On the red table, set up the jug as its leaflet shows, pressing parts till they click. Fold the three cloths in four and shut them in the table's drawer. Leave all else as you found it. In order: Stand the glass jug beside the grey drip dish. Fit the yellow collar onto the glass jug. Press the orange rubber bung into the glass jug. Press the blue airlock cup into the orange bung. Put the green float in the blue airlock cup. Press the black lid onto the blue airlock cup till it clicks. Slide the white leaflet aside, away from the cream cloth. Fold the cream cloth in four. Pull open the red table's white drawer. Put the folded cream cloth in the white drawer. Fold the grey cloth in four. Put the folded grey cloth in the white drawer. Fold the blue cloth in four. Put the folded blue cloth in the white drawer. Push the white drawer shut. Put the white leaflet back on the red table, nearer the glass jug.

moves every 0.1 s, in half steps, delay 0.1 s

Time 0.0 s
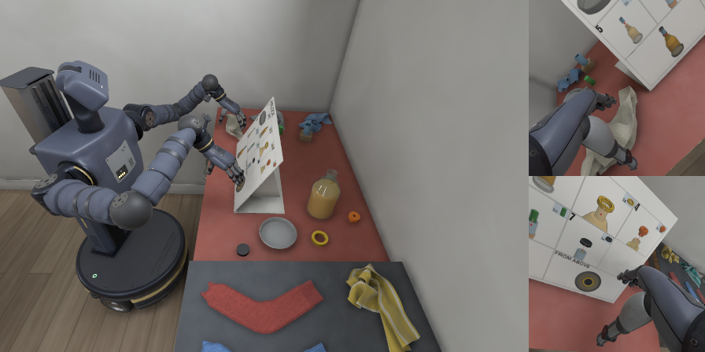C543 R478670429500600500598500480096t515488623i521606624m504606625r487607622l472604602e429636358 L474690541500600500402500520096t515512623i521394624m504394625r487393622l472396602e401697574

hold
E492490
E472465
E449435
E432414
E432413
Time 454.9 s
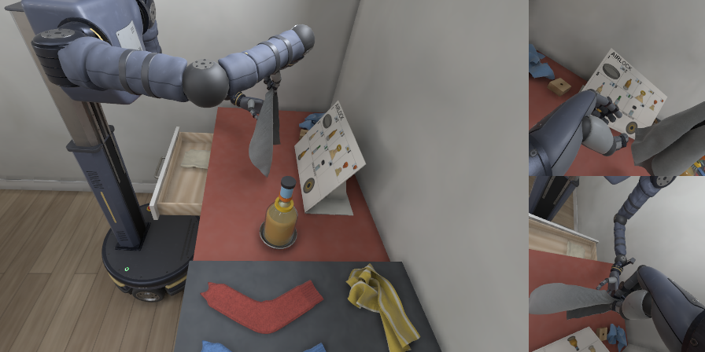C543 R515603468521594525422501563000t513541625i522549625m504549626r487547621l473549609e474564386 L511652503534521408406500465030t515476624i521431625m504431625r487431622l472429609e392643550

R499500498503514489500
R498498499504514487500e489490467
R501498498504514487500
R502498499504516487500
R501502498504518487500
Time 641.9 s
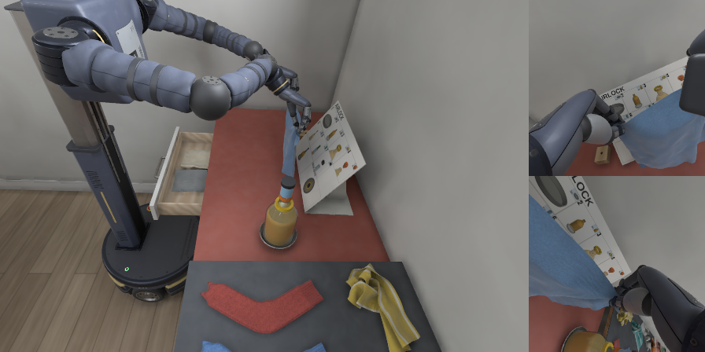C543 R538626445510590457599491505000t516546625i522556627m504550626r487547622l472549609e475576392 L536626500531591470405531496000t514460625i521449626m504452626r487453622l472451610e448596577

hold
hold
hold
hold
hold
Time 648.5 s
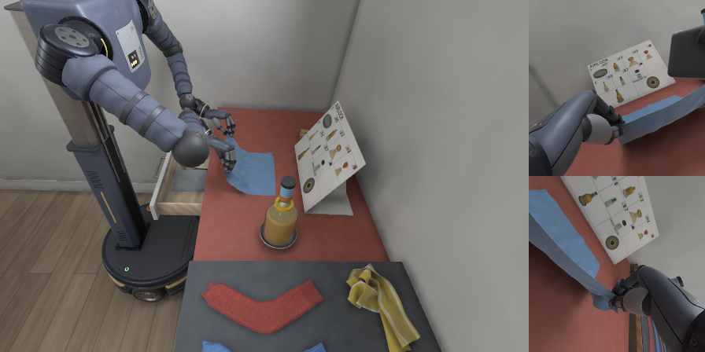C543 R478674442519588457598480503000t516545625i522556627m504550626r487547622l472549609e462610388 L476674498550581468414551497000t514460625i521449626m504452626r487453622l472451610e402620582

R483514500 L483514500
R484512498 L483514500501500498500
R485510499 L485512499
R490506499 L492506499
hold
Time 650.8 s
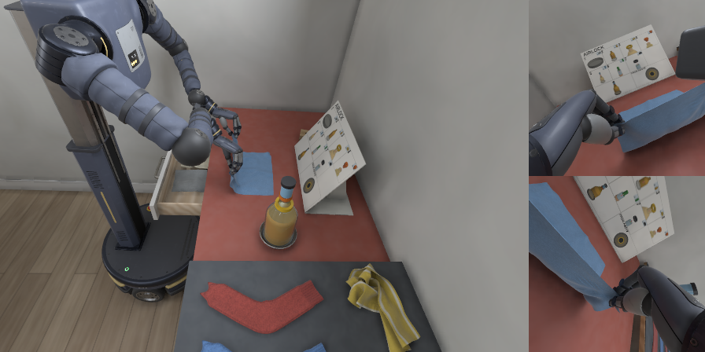C543 R485675443506590457600495503000t516546625i522556627m504550626r487547622l472549609e463606386 L483675498536587467407537496000t514460625i521449626m504452626r487453622l472451610e409617583

R532496501502500513500 L532496501499500515500
R532500501500500513500 L535498502500500513500
R533504501500500513500 L535502502499500515500
R533504501500500513500 L533504501499500515500
R533506503502500513500 L533504501501500515500e540486495
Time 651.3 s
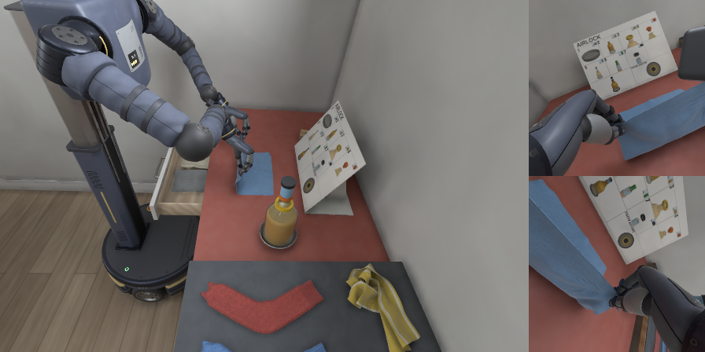C543 R493675443495590457600507503000t516546625i522556627m504550626r487547622l472549609e465602386 L491675499524591466403524496000t514460625i521449626m504452626r487453622l472451610e418615582

R533510503502498513500 L535506502501500515500e543484494
R533512501500498513500 L535510504499500515500
R533512501500500513500 L533514503499500515500
R532514501500500511500 L531514503499500515500
R529518502502500511500 L531516503499500515500
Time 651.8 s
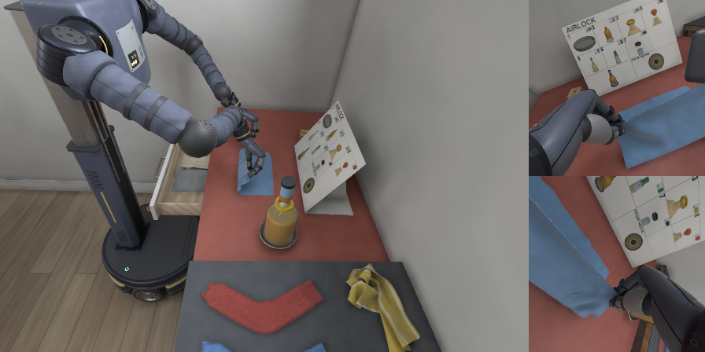C543 R502677443483589457598520504000t516546625i522556627m504550626r487547622l472549609e467601389 L500677499511593466401510496000t514460625i521449626m504452626r487453622l472451610e428612580

R527520501502500513500 L527518501499500515500
R525522501500500513500 L527520501499500515500
R523522502500500511500 L525522501501500515500
R521522501500500511500 L521522501502500513500
R519524500500500511500e503502527 L518522502500500513500
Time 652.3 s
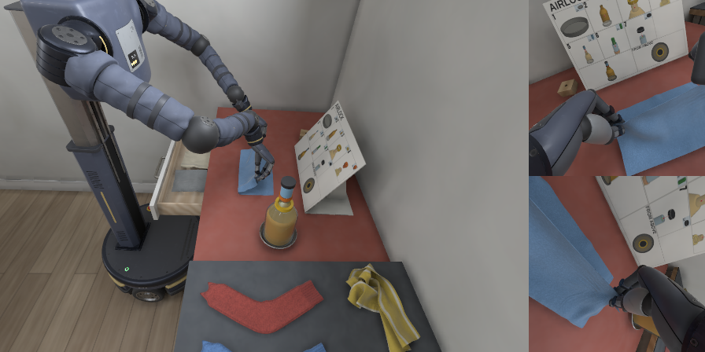C543 R509683444473586457595531504000t516546625i522556627m504550626r487547622l472549609e467603395 L507683499498594465400496496000t514460625i521449626m504452626r487453622l472451610e436611576

R515524499500500511500 L515524501500500513500
R515524501500500511500 L515524501500500513500
R510524501500500511500 L511524500500500513500
R508522501501500509500 L511522500500500511500
R508522501501500509500 L508522501499500508500
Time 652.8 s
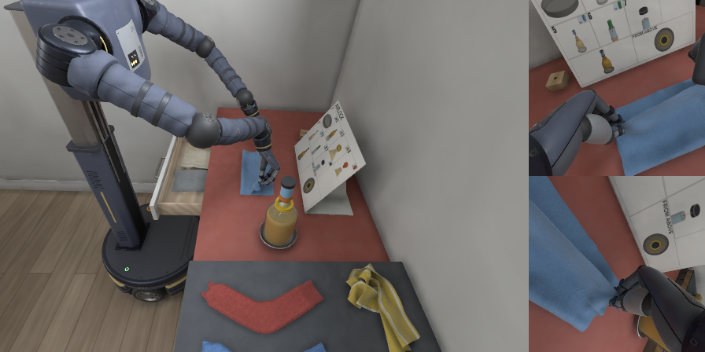C543 R512689444464583458591542504000t516546625i522556627m504550626r487547622l472549609e467604402 L511689500486593465401484496000t514460625i521449626m504452626r487453622l472451610e443610571

R506522500499500508500 L506520500499500508500e517496487
R504518499500500506500 L506518500499500508500
R506516500500500506500 L506516500501500509500
R504514499 L504512499500500506500
R502508501501500503500 L503506499
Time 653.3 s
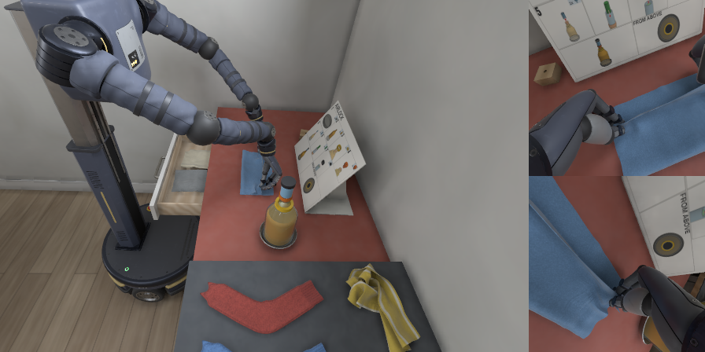C543 R514695444457580458587549504000t516546625i522556627m504550626r487547622l472549609e466607409 L512695500479591465403476497000t514460625i521449626m504452626r487453622l472451610e447610567

R500502500 L500504500
hold
hold
hold
hold
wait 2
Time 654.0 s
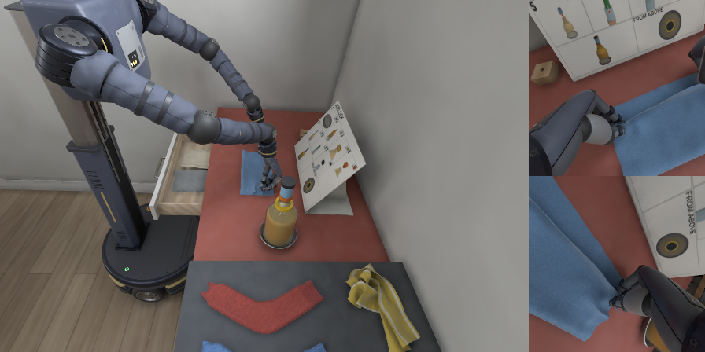C543 R514696444456580458587549504000t516546625i522556627m504550626r487547622l472549609e466607410 L513696500478591464403475497000t514460625i521449626m504452626r487453622l472451610e447610566

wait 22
R507502498 L506500500
R513502498 L513500500501500503500
R515500499 L515500501
R515500499 L512500502
L508500501
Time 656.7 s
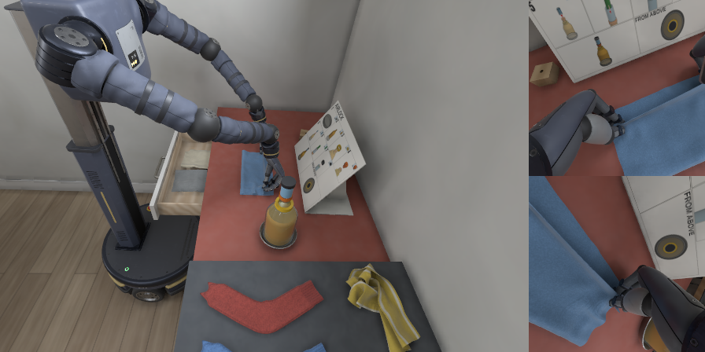C543 R517696444456580458587550504000t516546625i522556627m504550626r487547622l472549609e466607413 L515696500477591465404474497000t514460625i521449626m504452626r487453622l472451610e449610565

hold
R500500500498498499500
hold
R500500500500500500500
hold
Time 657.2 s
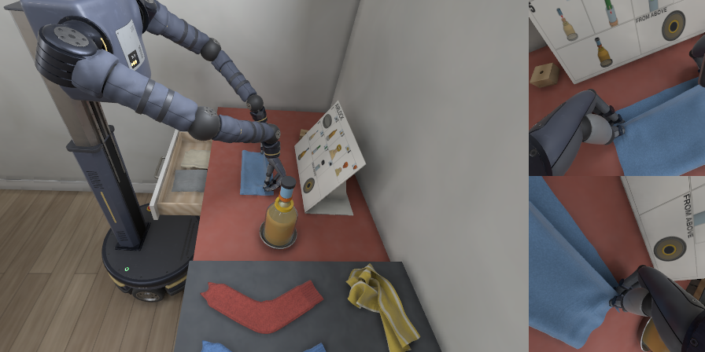C543 R518696444457579457587549504000t516546625i522556627m504550626r487547622l472549609e465607415 L516696500477591465404474497000t514460625i521449626m504452626r487453622l472451610e449610564

R503500499t500511496i498491497m500498498r500503500l500503500 L501498498499500497500t502488495i500507497m500500498r500497501l500497500
R504498499502502501500t499496499i499501498m500508499r500512501l498512501 L504498499t501500498i501493501m500491499r500488501l499490501
R506496500t499483499i499510499m500515499r500516501l499518500 L506498500t501511499i500488500m500484500r500484501l500482500
R508496501t499480499i499512499r500517501l500514500 L506496500t501513500i500483501m500486500r500482501
R508496501i500509499m500511500r500509499l501507499 L506496500i500485500m500489501r500491499
R506496500t500493500m500504500r500504499l501504499 L506496500t500505500i500494499m500495500r500496499l501495499
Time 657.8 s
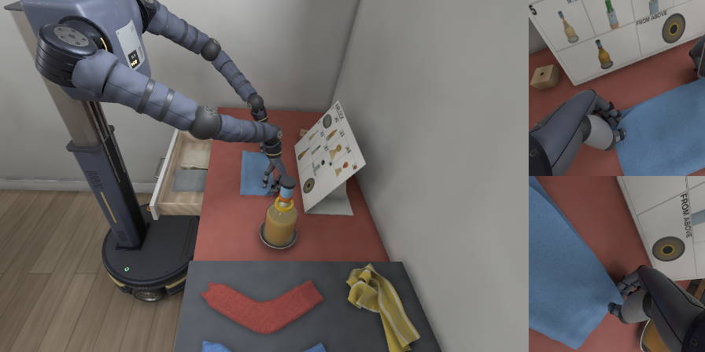C543 R519696444456580459587550504015t515533624i521564626m504563625r487563623l471565610e466607416 L517695500478591464403475497015t515468624i521439626m504438625r487437623l472435610e450610564

R506496500 L506496500t500501500
R506496500 L506496500
R508496501 L508496501
R508496501 L508496501
R510496501 L510498501
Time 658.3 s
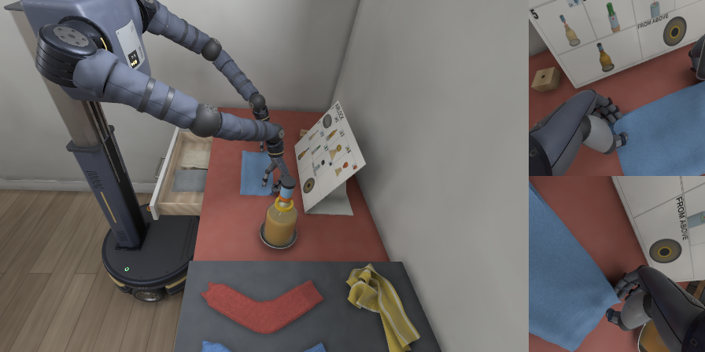C543 R521695444456580459587550504026t515526624i521567625m504567625r487567622l472569609e466606418 L519694500478591464403475497025t515473624i521433625m504433625r487433622l473431609e451609563

R511496500 L511498500
R507498498
hold
hold
R501494503503494499500t500497500i500503500m500504500r500504500l500504500 L503490503503502499500t500502500i500497500m500498500r500497500l500498500
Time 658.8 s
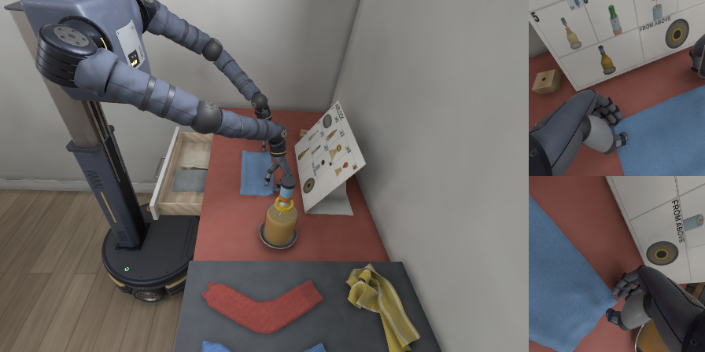C543 R523694444456580459587550504026t515526624i521567625m504567625r487567622l472569609e466606421 L521694500478591464403475497025t515473624i521433625m504433625r487433622l473431609e451609562

R501486503504488499500t500488500i500512500m500512500r500512500l501513500 L506480506504504499500t500507500i500493500m500493500r500493500l500493500
R501482503507484498500r500512500 L507474509504504499500
R501480503509484499500l501507500 L505474510506506500500
R499480504509484499500l500502500 L507472511506506500500
R498480506508482501500 L508470513507508498500
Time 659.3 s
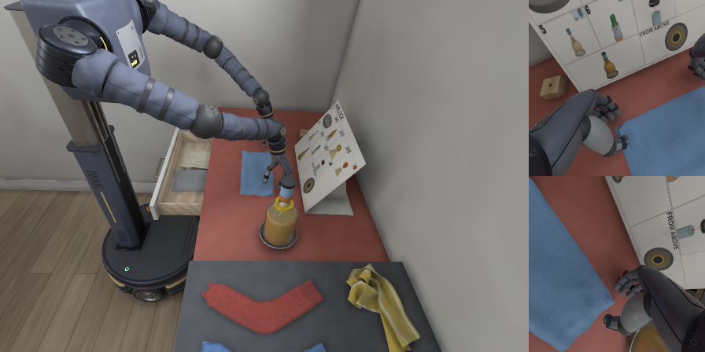C543 R524691445461582458586548515048t515515624i521579625m504578625r487579622l473581609e467605412 L522689502477592468403475499038t515480624i521427626m504427625r487426622l473424609e452606564

R500480506510482501500e508486467 L507468515509508499500
R499480508511480500500e508486467 L508468518508508501500e509472510
R495482507511480500500 L508468520508510501500
R495484509511480500500 L507468522509510499500
R494486511511478500500 L505468523511510500500
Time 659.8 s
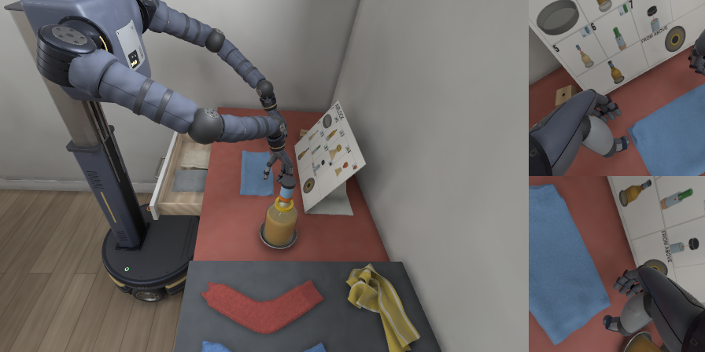C543 R523686447469586459582546535050t515514624i521579625m504579625r487580622l473582609e469602403 L525681507475594477403476505039t515480624i521426626m504426625r487426622l473424609e454600567

R493486514511476498500 L506468525511510500500
R491488514513478498500 L508470526511510500500
R489490513513478500500 L506474525509510499500
R488494515513476500500 L505474527509510499500
R488496517511476500500 L505474527511510500500
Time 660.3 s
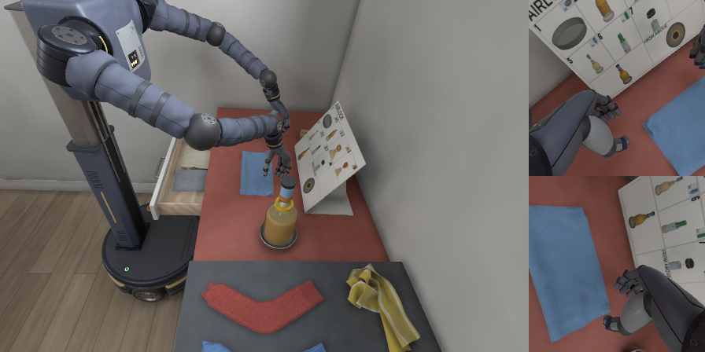C543 R522682451478591463573540556050t515514624i521579625m504579625r487580622l473582609e468601395 L526673514475596489404476512039t515480624i521426626m504426625r487426622l473424609e455595570

R485498518513476500500 L503478527511510500500
R485498518513476500500 L503480527509510499500
R486500516513476498500 L503482527509508499500
R484502520513476498500 L505482523509508499500
R485506518513476500500e496504492 L501484520508508501500
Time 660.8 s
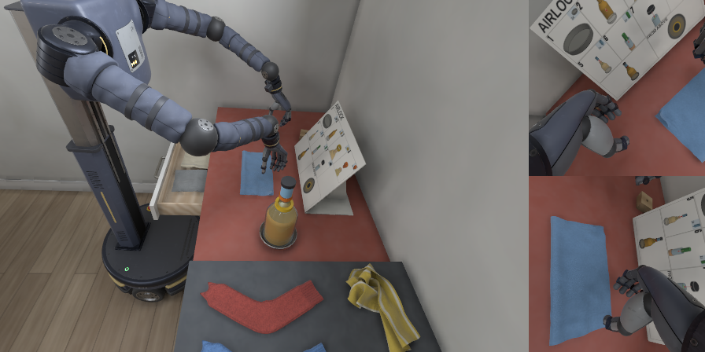C543 R518682456487595470557532576050t515514624i521579625m504579625r487580622l473582609e466603391 L527667522475597500405475518039t515480624i521426626m504426625r487426622l473424609e454591573

R485508518513476500500 L500488517506506500500
R485508518511476498500 L500494511
R485510518511476498500
R486512516513476500500 L500498500
R486512516513478500500
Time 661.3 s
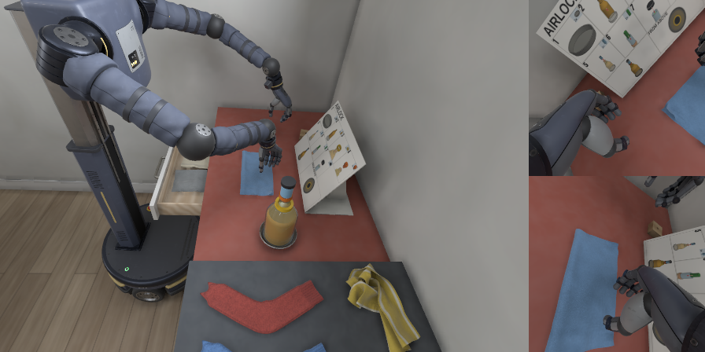C543 R515684461494598479539522590050t515514624i521579625m504579625r487580622l473582609e465605390 L528664526475597505405475521039t515480624i521426626m504426625r487426622l473424609e454589574

R486512516511478500500
R486514514511478500500
R488514515511480500500
R488514515511480500500
R489514513511482500500
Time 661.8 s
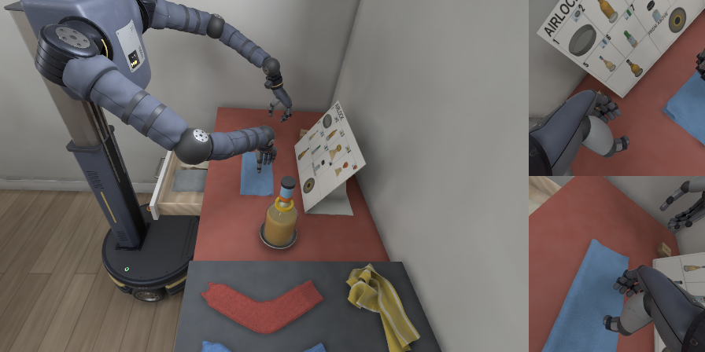C543 R511688466498599488519512597050t515514624i521579625m504579625r487580622l473582609e463609391 L528664526475597505405475521039t515480624i521426626m504426625r487426622l473424609e454589574

R490514511509482499500
R492512512509482499500
R492512512509484499500
R490512509509486499500 L500500500
R493512508506488500500
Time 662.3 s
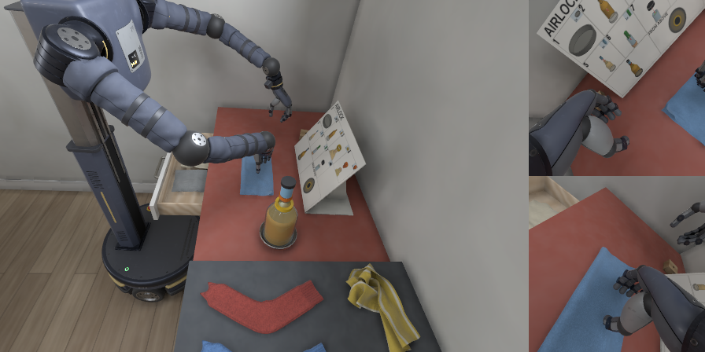C543 R509691469500600497502503600050t515514624i521579625m504579625r487580622l473582609e460614394 L528664526475597505405475521039t515480624i521426626m504426625r487426622l473424609e454589574

R495516507504492499500
R497522503
R498522499
R500518500
R500514500
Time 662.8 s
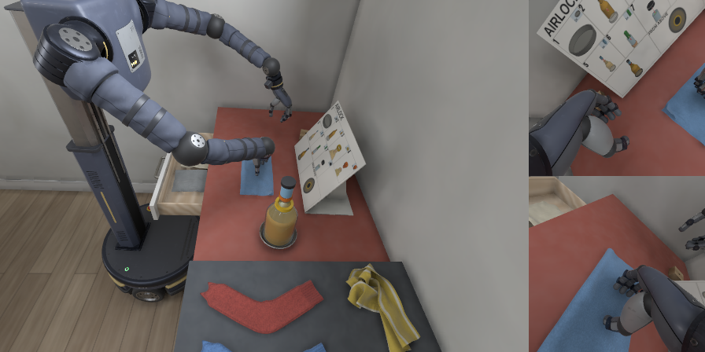C543 R508696471500600501496499600050t515514624i521579625m504579625r487580622l473582609e459617398 L528664526475597505405475521039t515480624i521426626m504426625r487426622l473424609e454589574

R500512500
hold
hold
hold
Rt500505500i500497500m500496500r500496500l500495500
Rt500506500i500496500r500495500l500494500
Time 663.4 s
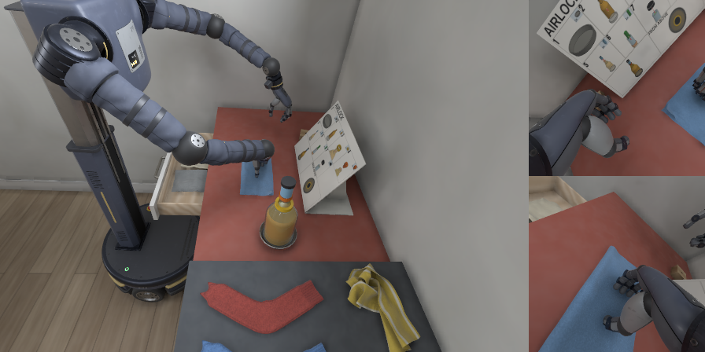C543 R508699471500600500496500600050t515514624i521579625m504579625r487580622l473582609e458618399 L528664526475597505405475521039t515480624i521426626m504426625r487426622l473424609e454589574

Rm500496500r500495500l500494500
Rt500504500i500496500m500496500r500495500l500495500
Rt500504500m500496500r500495500l500495500
Ri500496500m500496500r500495500l500495500
Rt500504500m500496500r500495500l500495500
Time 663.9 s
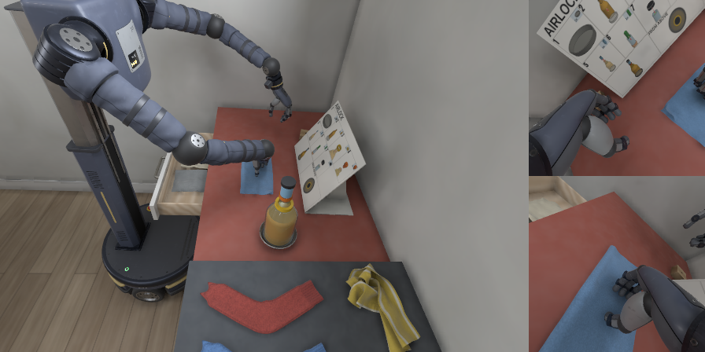C543 R508699471500600500496500600037t515521624i521574625m504572625r487572622l473573609e458618399 L528664526475597505405475521039t515480624i521426626m504426625r487426622l473424609e454589574

Rt500504500i500497500m500496500r500495500l500495500
Rt500504500i500497500m500496500r500495500l500495500
Rt500504500i500497501m500496501r500495500l500495500
Rt500505500i500497501m500496501r500495500l500495500
Rt500505500i500496500m500495500r500495500l500495500
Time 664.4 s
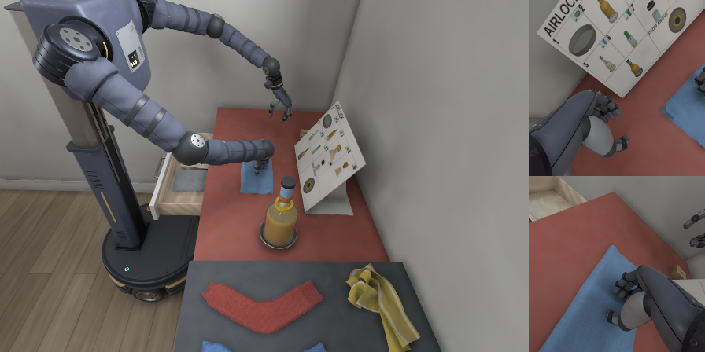C543 R508699471500600500496500600027t515525624i521569625m504566625r487564622l472565609e458618399 L528664526475597505405475521039t515480624i521426626m504426625r487426622l473424609e454589574

Rt500505500i500494500m500494500r500495500l500495500
Rt500505500i500494500m500494500r500495500l500495500
Rt500505500i500495500m500494500r500495500l500495500
Rt500505500i500494500m500494500r500495500l500495500
Rt500505500i500494500m500494500r500495500l500495500
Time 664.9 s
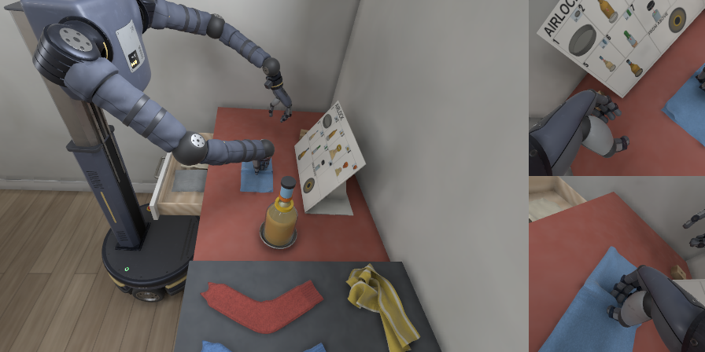C543 R508699471500600500496500600012t515533625i521561626m504558626r487556622l472557609e458618399 L528664526475597505405475521039t515480624i521426626m504426625r487426622l473424609e454589574

Rt500506500i500494500m500494500r500494500l500495500
Rt500506499i500494499m500494499r500494500l501495500
Rt500507499i500494499m500493499
Rt500507499i500494499
Rt500503499m500498499
